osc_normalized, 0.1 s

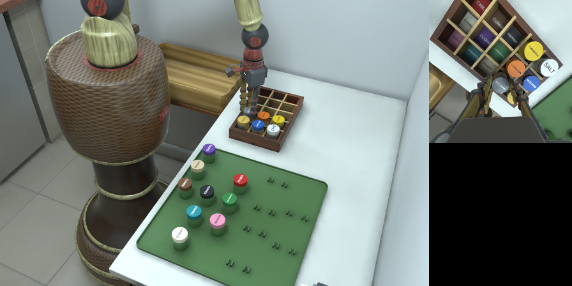R 464 134 813, 0 0 -100, 66 -75 0, 39. Camera 763 -1011 1702, -26 70 -66, 94 35 0

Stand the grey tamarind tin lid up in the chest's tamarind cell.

[-0.002, -0.002, -0.004, 0.000, 0.000, 0.000, 0.46]
